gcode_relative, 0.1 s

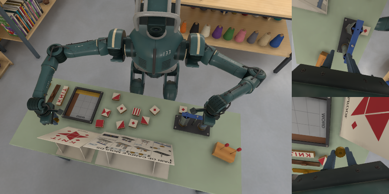R 439 -540 898, 1 0 -100, 97 24 1, 30. L 404 280 984, 0 0 -100, -99 13 0, 38. Base. Camera 763 22 1890, -46 -5 -88, -9 100 -1

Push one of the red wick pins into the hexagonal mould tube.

T1 G91 G1 X-2.2 Y21.1 Z0.2 A0.0 B0.0 C0.0 S0.6
